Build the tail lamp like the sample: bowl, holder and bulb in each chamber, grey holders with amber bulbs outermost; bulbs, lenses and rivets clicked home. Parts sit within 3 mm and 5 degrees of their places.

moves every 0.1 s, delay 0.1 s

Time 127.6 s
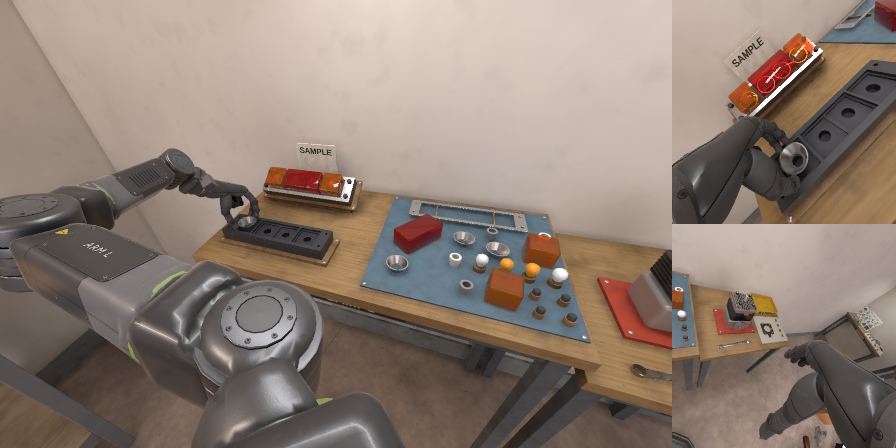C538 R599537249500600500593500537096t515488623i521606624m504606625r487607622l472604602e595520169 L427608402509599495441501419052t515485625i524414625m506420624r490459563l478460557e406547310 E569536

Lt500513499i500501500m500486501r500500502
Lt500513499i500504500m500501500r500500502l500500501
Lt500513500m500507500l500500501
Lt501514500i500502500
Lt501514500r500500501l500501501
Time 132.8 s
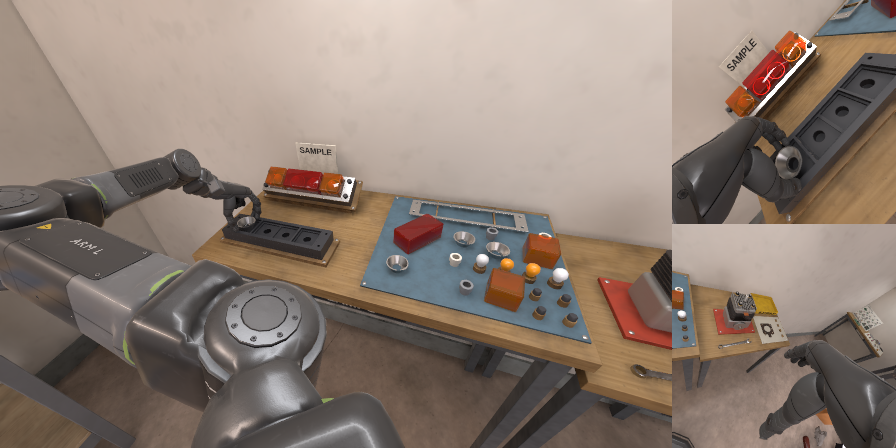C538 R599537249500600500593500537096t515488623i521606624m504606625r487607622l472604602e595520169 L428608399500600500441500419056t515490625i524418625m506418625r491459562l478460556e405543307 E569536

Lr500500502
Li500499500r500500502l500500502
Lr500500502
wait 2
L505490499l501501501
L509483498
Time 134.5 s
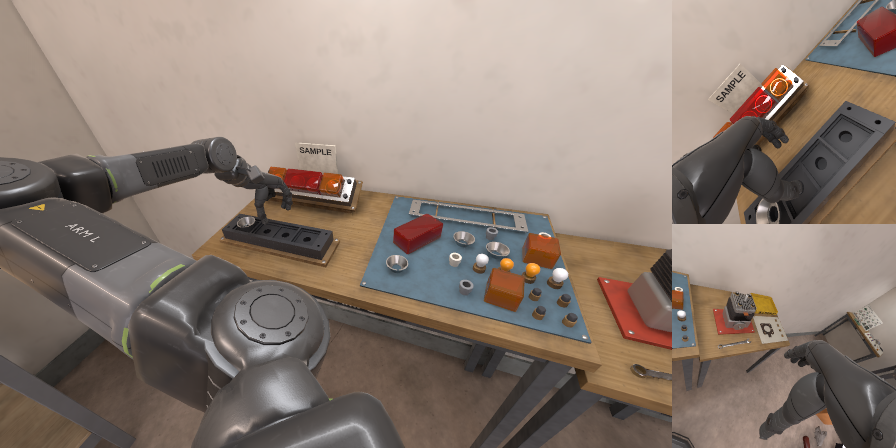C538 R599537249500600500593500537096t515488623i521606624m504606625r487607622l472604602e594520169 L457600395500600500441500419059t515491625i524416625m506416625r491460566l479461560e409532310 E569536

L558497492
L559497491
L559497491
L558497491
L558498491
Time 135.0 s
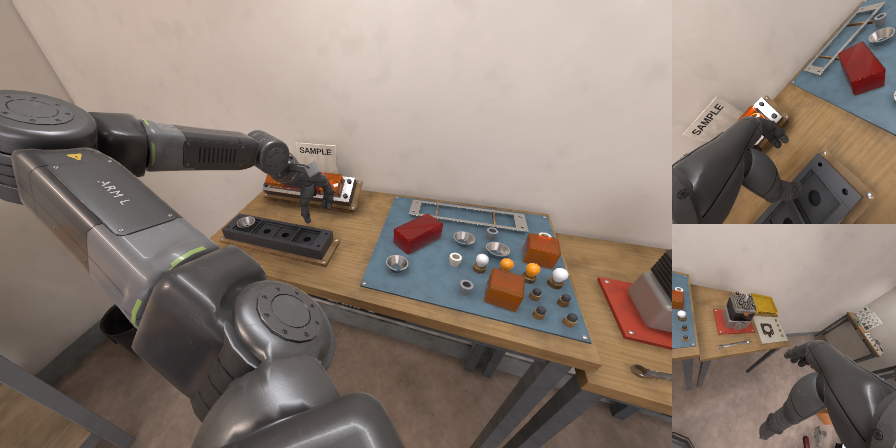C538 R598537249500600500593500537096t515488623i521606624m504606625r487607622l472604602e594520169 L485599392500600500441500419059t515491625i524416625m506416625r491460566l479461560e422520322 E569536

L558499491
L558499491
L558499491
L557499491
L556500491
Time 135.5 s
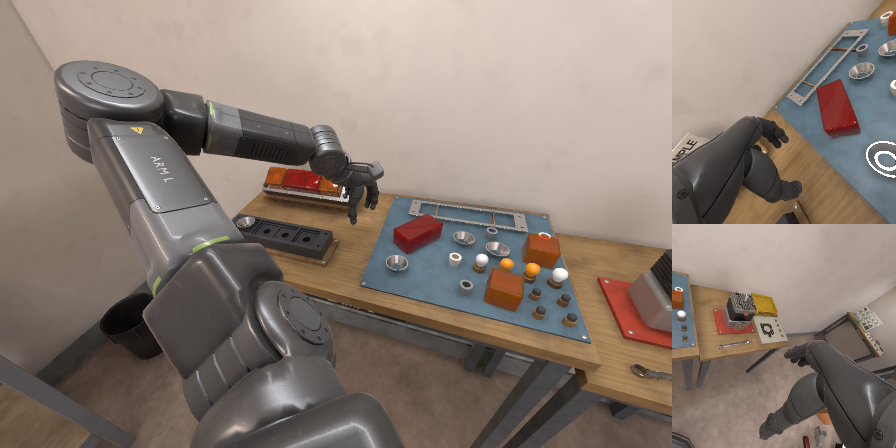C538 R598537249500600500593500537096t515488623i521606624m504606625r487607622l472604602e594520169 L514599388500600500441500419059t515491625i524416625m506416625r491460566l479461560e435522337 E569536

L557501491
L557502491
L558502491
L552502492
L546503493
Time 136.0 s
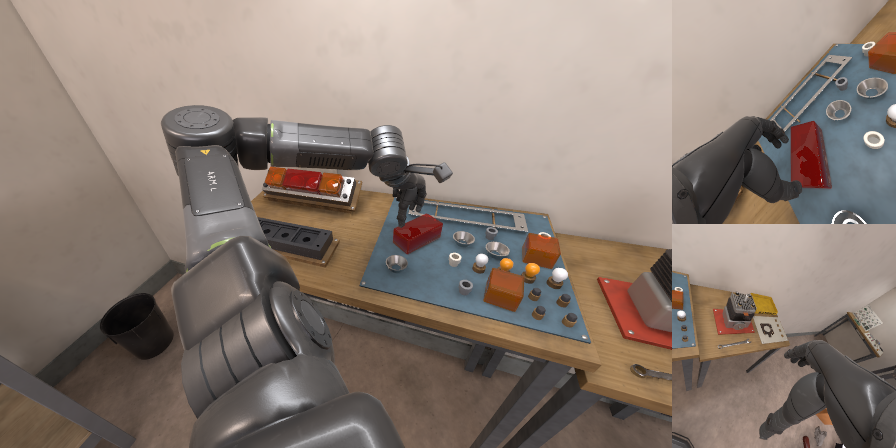C538 R598537249500600500593500537096t515488623i521606624m504606625r487607622l472604602e594520169 L542600384500600500441500419059t515491625i524416625m506416625r491460566l479461560e451548354 E569536

L543504493e547588511
L547507492e559575503
L551509490501500500500e562553498
L544514490
L532515492
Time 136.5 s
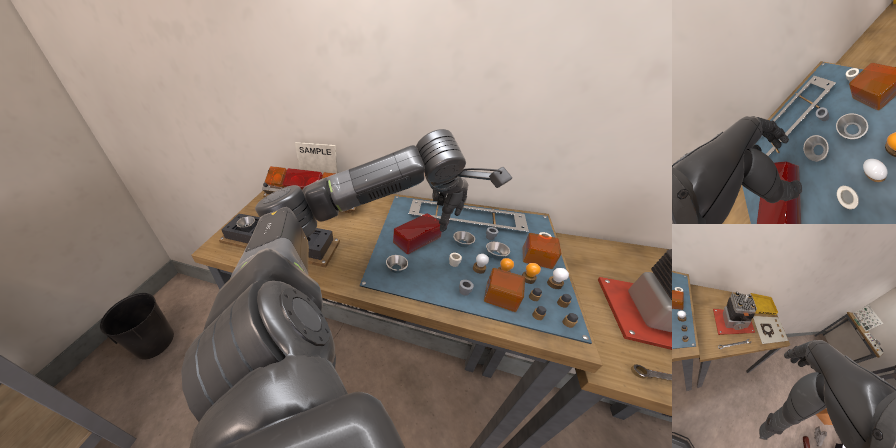C538 R598537249500600500593500537096t515488623i521606624m504606625r487607622l472604602e594520169 L565604381500600500441500419059t515491625i524416625m506416625r491460566l479461560e477581355 E569536

L516514496
L505511498
hold
L499501499
L499499499
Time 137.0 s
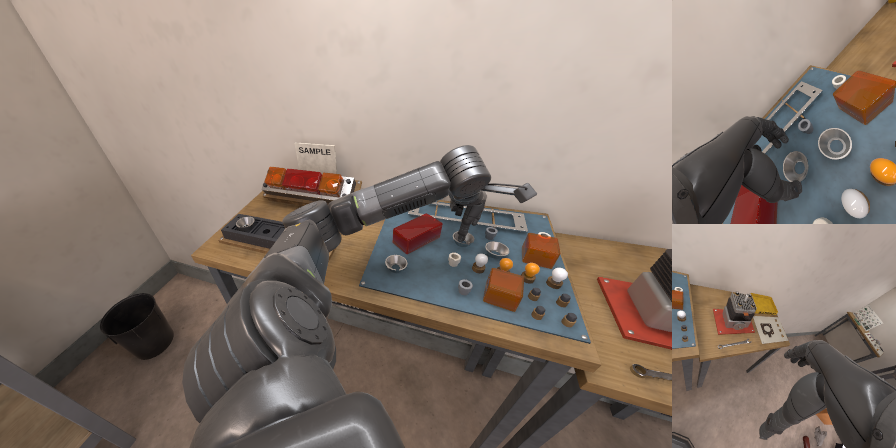C538 R598537249500600500593500537096t515488623i521606624m504606625r487607622l472604602e594520169 L571610380500600500441500419059t515491625i524416625m506416625r491460566l479461560e481584354 E569536

hold
hold
hold
hold
L498498498
L497498498
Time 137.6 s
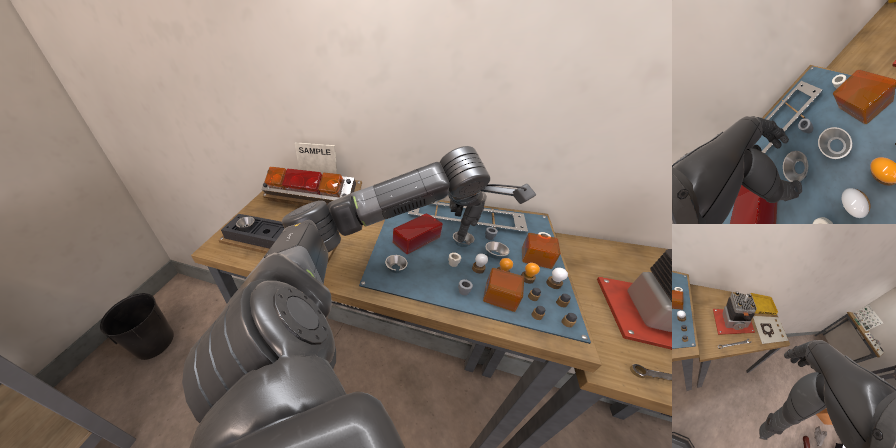C538 R598537249500600500593500537096t515488623i521606624m504606625r487607622l472604602e594520169 L571610380500600500441500419059t515491625i524416625m506416625r491460566l479461560e480584354 E569536

hold
hold
hold
L500505499
L501511499
L501514498
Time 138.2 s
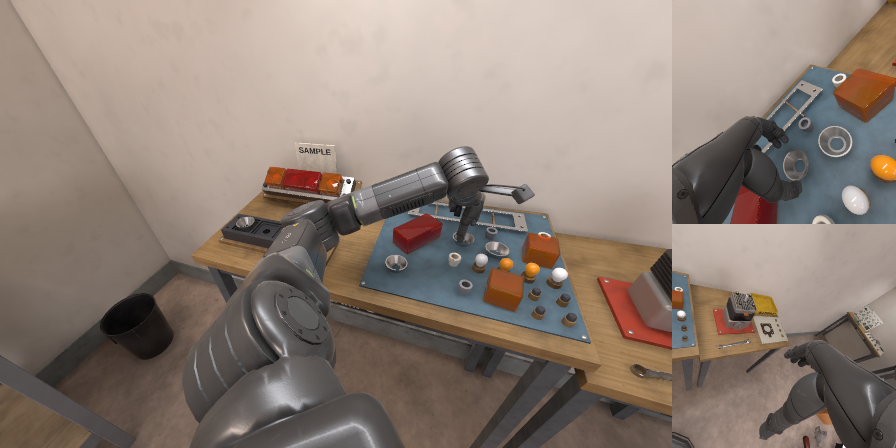C538 R598537249500600500593500537096t515488623i521606624m504606625r487607622l472604602e594520169 L570611380500600500441500419059t515491625i524416625m506416625r491460566l479461560e480585354 E569536

L500510498
L499506499
hold
hold
hold
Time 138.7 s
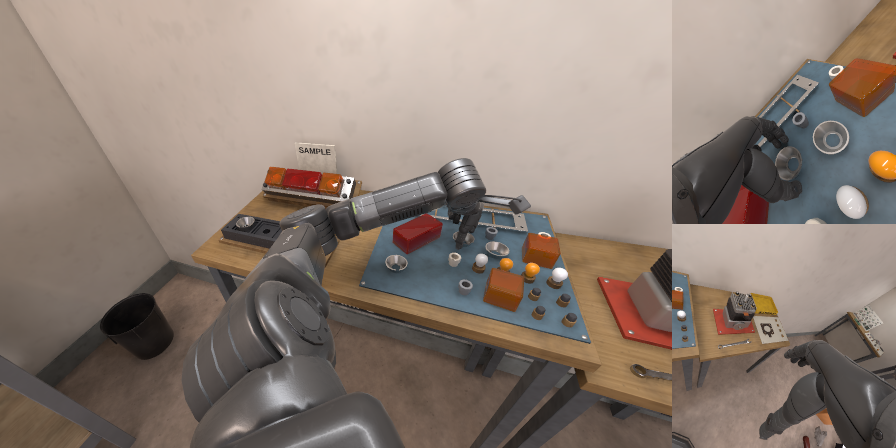C538 R598537249500600500593500537096t515488623i521606624m504606625r487607622l472604602e594520169 L571615380500600500441500419059t515491625i524416625m506416625r491460566l479461560e479586354 E569536

Lt500496500i500505500m500505500
hold
Li500505500m500505500
Lt500496500i500505500m500505500
Lt500496500i500505500m500505500
Lt500496500i500505500m500505500
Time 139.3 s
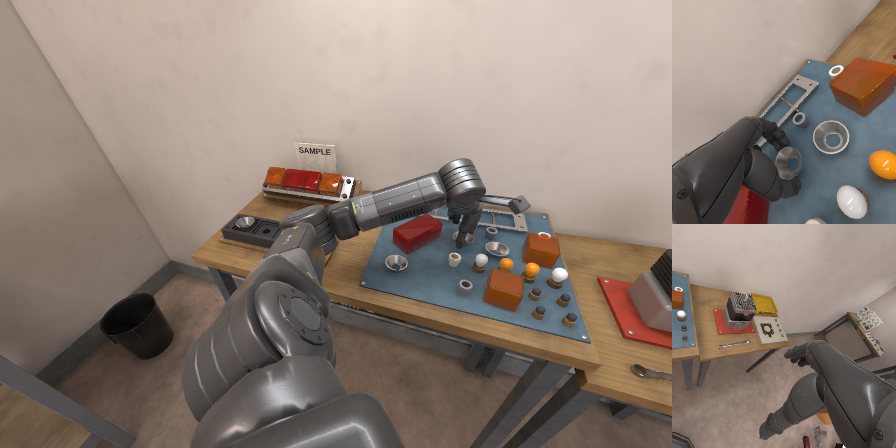C538 R598537249500600500593500537096t515488623i521606624m504606625r487607622l472604602e594520169 L570615380500600500441500419048t515486625i524423625m506423625r491460566l479461560e479586354 E569536

Lt500501500i500505500m500505500
Lt500496499i500501500m500501499l500500499
Lt500494499r499500498l500500498
Lt501492499i500501500m500501499r500500497
L500493499t501494500l500500498
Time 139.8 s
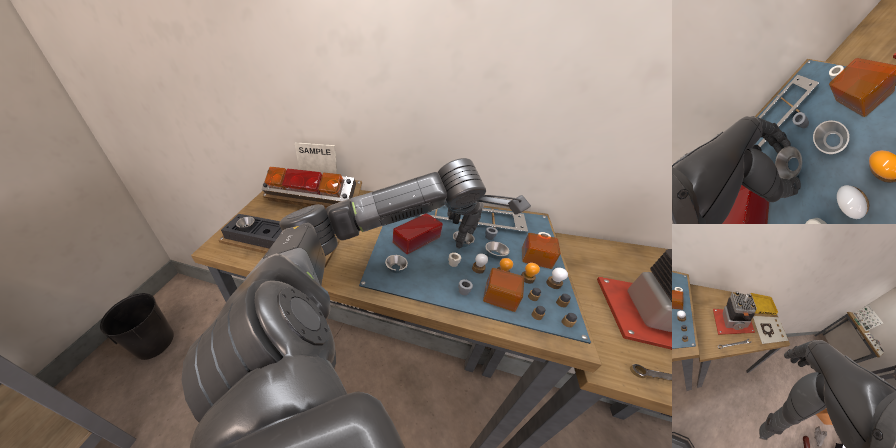C538 R598537249500600500593500537096t515488623i521606624m504606625r487607622l472604602e594520169 L570615380500600500441500419045t515485624i524425625m506425625r490460565l479461558e479586354 E569536

L499482499t500495500m500503500r500500497l500499498
L493469499
L482459501
L467460503r500499499l500499499
L453469505
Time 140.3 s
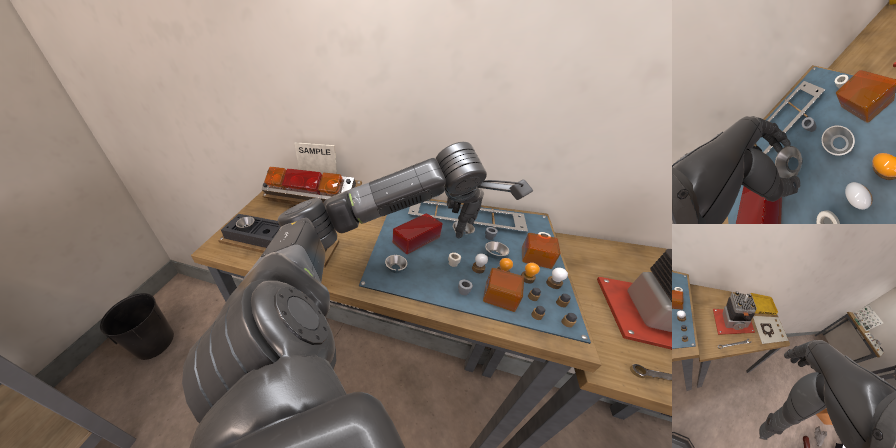C538 R598537249500600500593500537096t515488623i521606624m504606625r487607622l472604602e594520169 L566603380501600500441501419044t515485625i524425626m506425625r490460562l479460556e474579356 E569536

L449481505
L455487504
L463491502e453410489
L463492502e462408480
L453492504e462418469
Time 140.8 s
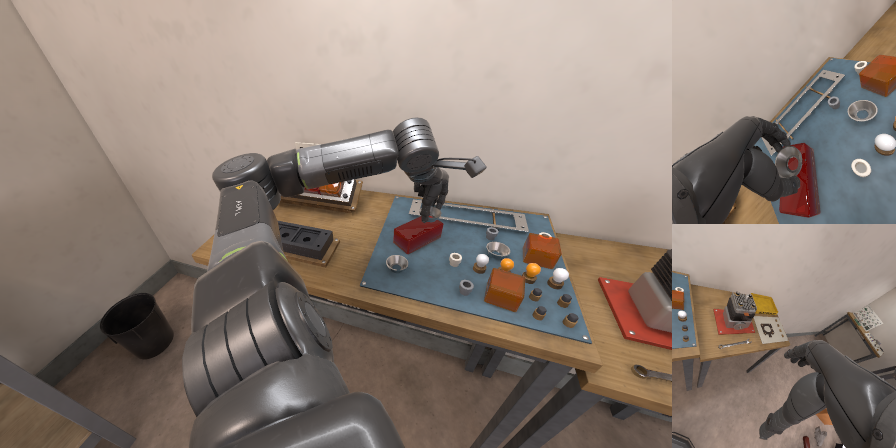C538 R598537249500600500593500537096t515488623i521606624m504606625r487607622l472604602e594520169 L543596382500600501441500419044t515485625i524425626m506425625r490459561l478459555e450544352 E569536

L443493506
L439495507
L439496507
L441497507
L442498506
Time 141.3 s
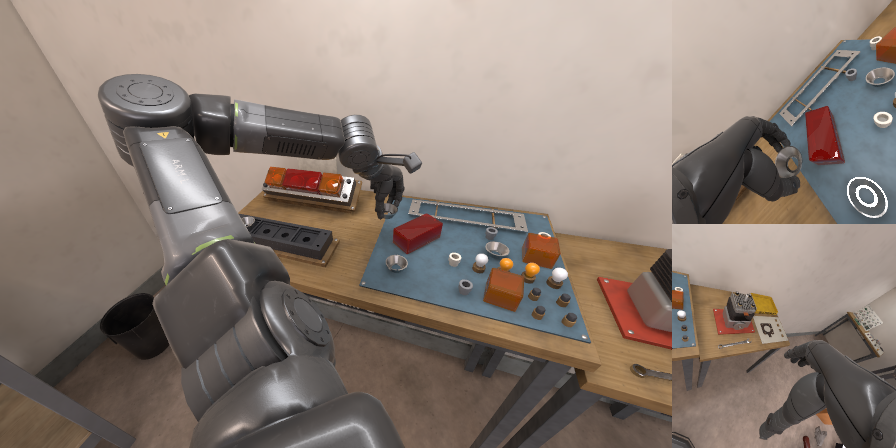C538 R598537249500600500593500537096t515488623i521606624m504606625r487607622l472604602e594520169 L517594386501600500441500419044t515485625i524425626m506425625r490459561l478459555e432520333 E569536

L443499506
L443500506
L441502507t501495499i499503499
L441502506
L442503506
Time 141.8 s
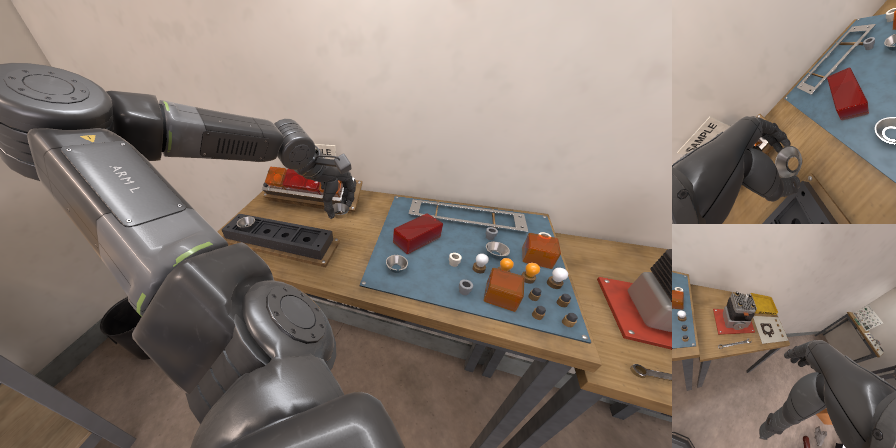C538 R598537249500600500593500537096t515488623i521606624m504606625r487607622l472604602e594520169 L488595389501600500442501419044t515485624i524425625m506425625r490459561l478459555e418520317 E569536

L443503506
L443504506
L444505506
L443507506
L448509506
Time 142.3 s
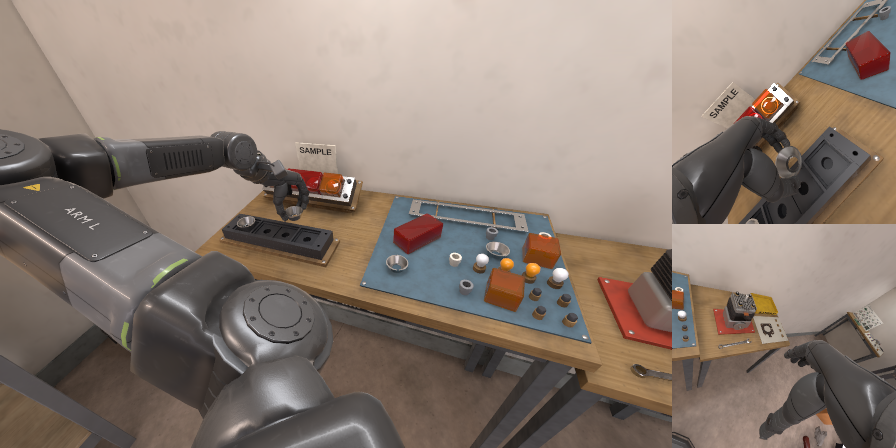C538 R598537249500600500593500537096t515488623i521606624m504606625r487607622l472604602e595520169 L456598392501600500442501419044t515485624i524425625m506425625r490459561l478459555e407533306 E569536

L459512505
L472513503
L487512501e498506500
L498509500e501498502
hold
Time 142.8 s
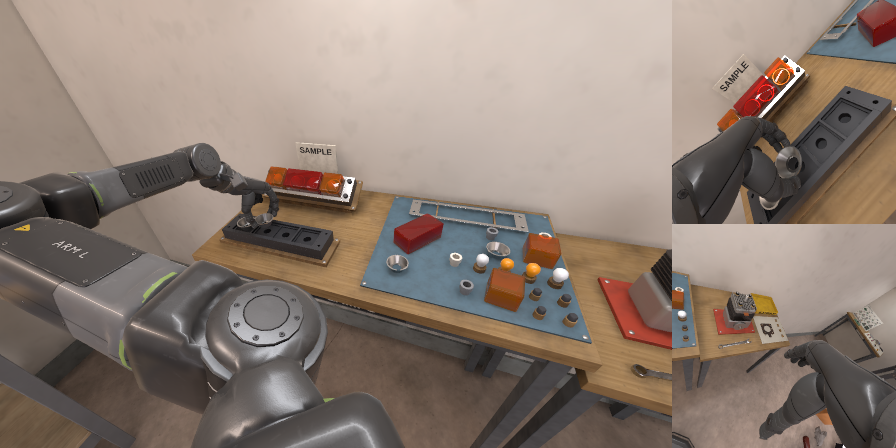C538 R599537249500600500593500537096t515488623i521606624m504606625r487607622l472604602e595520169 L443604394501600500441500419044t515485624i524425625m506425625r490459561l478459555e405539304 E569536

L502501499
hold
hold
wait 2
L502499500
L503499500
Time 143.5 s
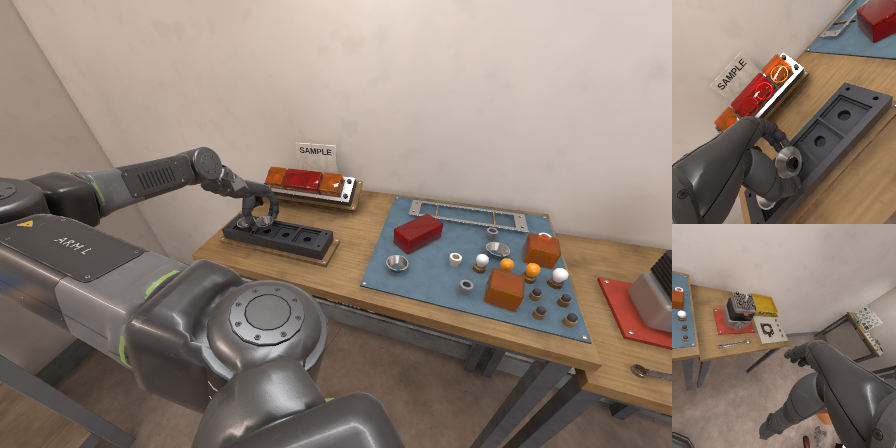C538 R599537249500600500593500537096t515488623i521606624m504606625r487607622l472604602e595520169 L443605394500600500441500419044t515485624i524425625m506425625r490459561l478459555e405539304 E569536

L503499500
hold
hold
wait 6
L501501499501500501500
L500503499502500501500
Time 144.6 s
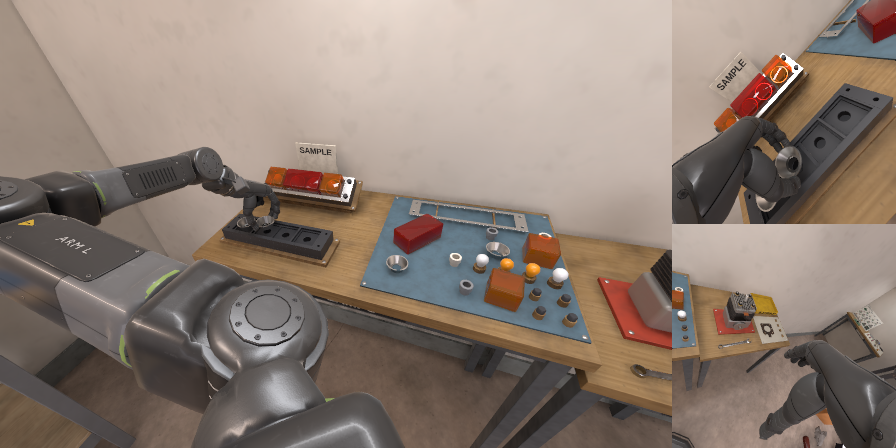C538 R599537249500600500593500537096t515488623i521606624m504606625r487607622l472604602e595520169 L444605394500600500441500419044t515485624i524425625m506425625r490459561l478459555e405539304 E569536

L500505499
L501506499
L502506499
L502504499t500496500i500502500
Lt500499500i500501500m500501500
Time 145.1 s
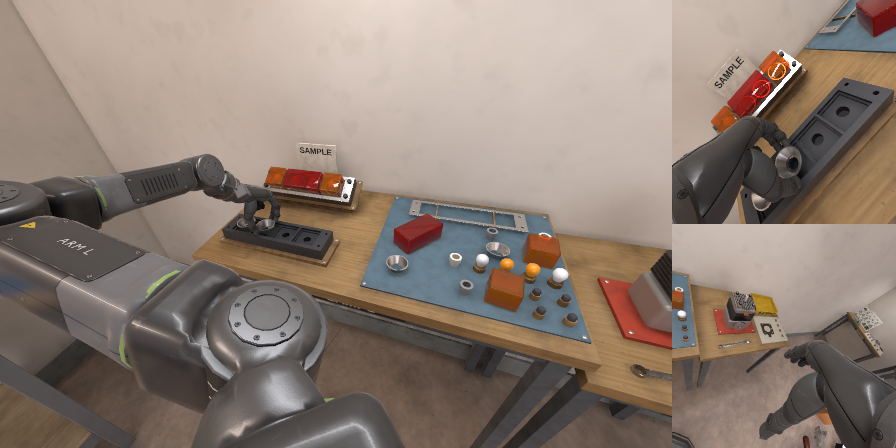C538 R599537249500600500593500537096t515488623i521606624m504606625r487607622l472604602e595520169 L443608394500600502441501419044t515485624i524425625m506425625r490459561l478459555e405540304 E569536

Lt500501500i500499500m500499500
Lt500501500i500499500m500498500
Lt500502500i500498500m500498500
Lt500503500i500497500m500497500
Lt500505500i500494500m500493500r500500501l500500501
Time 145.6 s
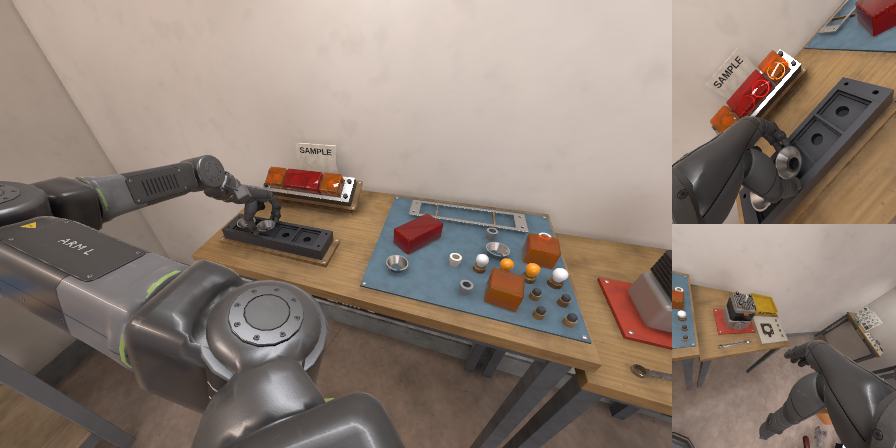C538 R599537249500600500593500537096t515488623i521606624m504606625r487607622l472604602e595520169 L443608394500600502441501419049t515487624i524423625m506423626r490459561l478459555e405540304 E569536

Lt500503500i500494500r500500502l500501502
Lt500501500l501501503
Lr500500502
Lr500500502l500500502
Lr500500502l500500501
hold
Lr500501501
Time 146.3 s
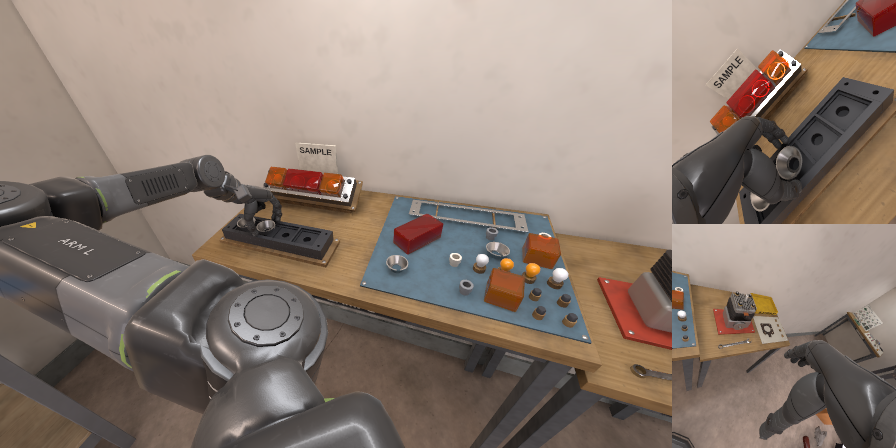C538 R599537249500600500593500537096t515488623i521606624m504606625r487607622l472604602e595520169 L443608394500600502441501419058t515490624i524417625m506417626r490460566l479460559e405540304 E569536

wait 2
L505491499
L512483497t500501500i500499500m500499500
L530481494
L546486491500501500500
L556491490500503500500
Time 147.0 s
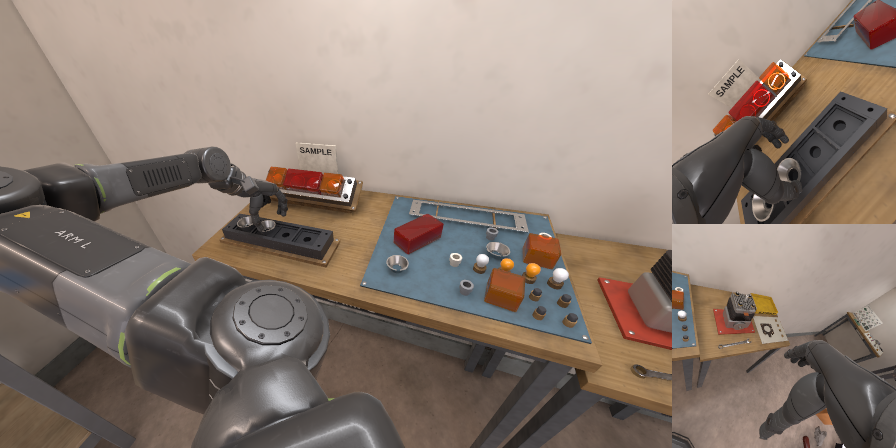C538 R599537249500600500593500537096t515488623i521606624m504606625r487607622l472604602e595520169 L453602392500600502441501419059t515490624i524416625m506416626r490460566l479460559e407533305 E569536

L559493489500503500500
L559494489500503500500
L558495488500503500500
L558496489500503500500
L557497489500503499500e529480526
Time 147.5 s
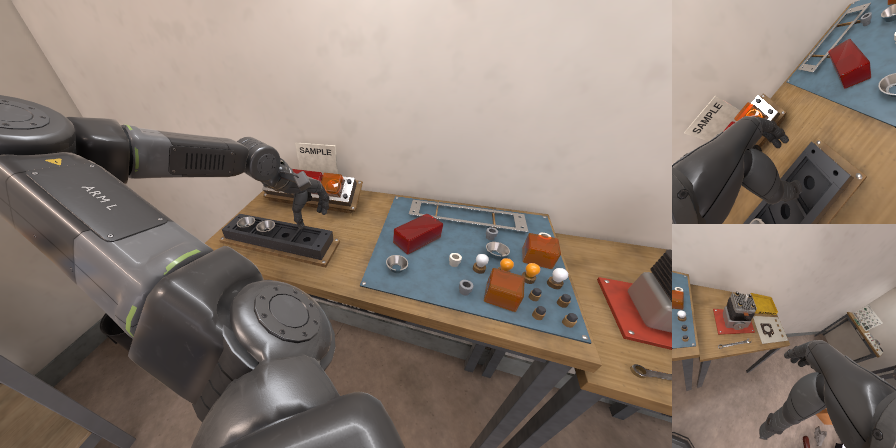C538 R598537249500600500593500537096t515488623i521606624m504606625r487607622l472604602e594520169 L482600387499600502437501423059t515491624i524416625m506416626r490460566l479460559e418520316 E569536

L558497489499503499500
L558497488499503499500
L558498489500503500500
L557498489500503500500
L558498489500503499500
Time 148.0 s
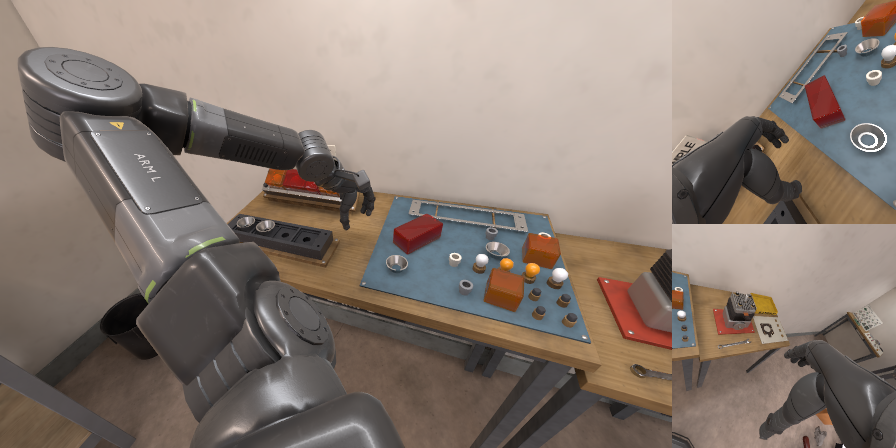C538 R598537249500600500593500537096t515488623i521606624m504606625r487607622l472604602e594520169 L510599382499600501432500426059t515491624i524416625m506416626r490460566l479460559e432517330 E569536

L557498489500503499500
L557499489500503499500
L557500488500503500500
L558501488500503500500
L557501488500503500500
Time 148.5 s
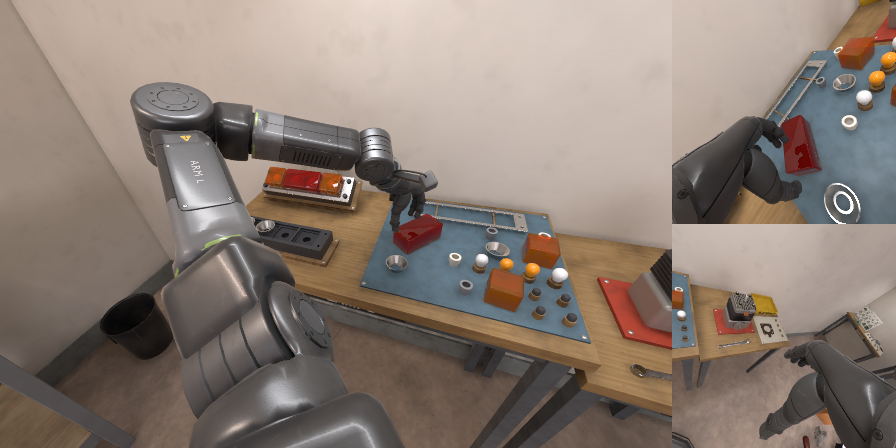C538 R598537249500600500593500537096t515488623i521606624m504606625r487607622l472604602e594520169 L541599376499600500428500430059t515491624i524416625m506416626r490460566l479460559e445533348 E569536

L550501490500503499500
L542501493e537597519
L539501493500502499500e545589509
L546502489500503500500e559571503
L553504487501503500500
